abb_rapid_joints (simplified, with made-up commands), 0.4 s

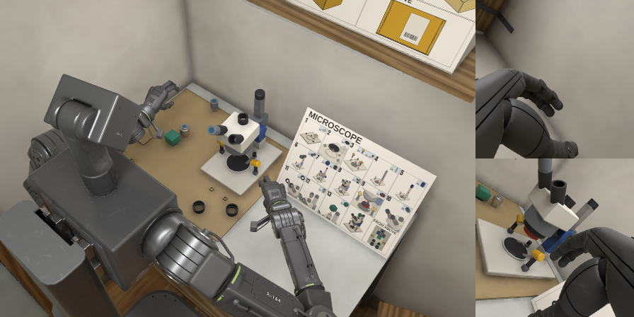R joints 23 63 -50 124 51 -24 5, 442 -129 156, 27 32 -91, 58 70 42, 64, tips 12 1 105, 20 77 105, 6 78 106, -8 34 56, -18 33 50. L joints -12 30 0 123 -32 -30 59, 521 320 226, 81 14 -58, -57 -10 -82, 38, tips 13 -14 105, 20 -64 105, 5 -65 105, -8 -34 55, -18 -33 50. Torso joints 774. Base. Camera -182 -554 1278, 47 40 -78, 64 -76 0
T_ROB_R: MoveAbsJ [22.9,63.0,-50.0,124.0,51.4,-23.6,4.9], v10, fine, tool0;
T_ROB_R: g_MoveTo 64.0;
T_ROB_R: Set_thumb [12.0,1.0,104.5];
T_ROB_R: Set_index [20.3,77.3,105.4];
T_ROB_R: Set_middle [5.6,77.9,105.7];
T_ROB_R: Set_ring [-8.2,33.6,55.6];
T_ROB_R: Set_little [-18.2,32.7,49.9];
T_ROB_L: MoveAbsJ [-12.2,30.4,0.4,123.2,-31.9,-29.7,58.8], v10, fine, tool0;
T_ROB_L: g_MoveTo 38.1;
T_ROB_L: Set_thumb [12.8,-13.7,104.6];
T_ROB_L: Set_index [19.7,-64.1,105.1];
T_ROB_L: Set_middle [5.4,-64.8,105.4];
T_ROB_L: Set_ring [-8.4,-34.3,55.2];
T_ROB_L: Set_little [-18.1,-33.3,49.6];
Set_torso [774.3];
Set_base [0.0,0.0,0.0];

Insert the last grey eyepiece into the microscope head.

T_ROB_R: MoveAbsJ [23.1,62.9,-50.1,123.7,51.7,-23.6,4.7], v10, fine, tool0;
T_ROB_R: g_MoveTo 63.9;
T_ROB_R: Set_thumb [12.1,1.8,104.5];
T_ROB_R: Set_index [20.2,77.8,105.3];
T_ROB_R: Set_middle [5.6,78.0,105.7];
T_ROB_R: Set_ring [-8.2,33.6,55.7];
T_ROB_R: Set_little [-17.9,32.8,49.2];
T_ROB_L: MoveAbsJ [-1.7,35.3,-7.4,118.2,-21.2,-42.1,53.9], v150, fine, tool0;
T_ROB_L: g_MoveTo 40.6;
T_ROB_L: Set_thumb [12.1,-13.0,104.6];
T_ROB_L: Set_index [19.7,-66.1,105.1];
T_ROB_L: Set_middle [5.5,-65.8,105.4];
T_ROB_L: Set_ring [-8.4,-34.3,54.7];
T_ROB_L: Set_little [-18.0,-33.3,49.7];
